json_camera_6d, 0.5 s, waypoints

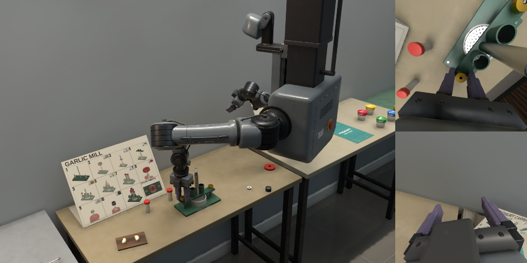R 191 -154 2128, -31 22 92, 50 -79 36, 94. L -65 296 1787, 5 90 43, 88 17 -45, 31. Base. Camera 1919, -4 -90 -43
{"right": {"position": [0.191, -0.154, 2.128], "rotation": [-0.809, -0.571, -0.138, 0.496, -0.790, 0.359], "gripper": 0.094}, "left": {"position": [-0.065, 0.296, 1.787], "rotation": [0.481, -0.401, 0.780, 0.876, 0.170, -0.452], "gripper": 0.031}, "base": [0.000, 0.000, 0.000]}

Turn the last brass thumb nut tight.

{"right": {"position": [0.191, -0.154, 2.128], "rotation": [-0.809, -0.571, -0.138, 0.496, -0.790, 0.359], "gripper": 0.094}, "left": {"position": [-0.065, 0.296, 1.787], "rotation": [-0.576, -0.336, 0.745, 0.817, -0.281, 0.504], "gripper": 0.031}, "base": [0.000, 0.000, 0.000]}
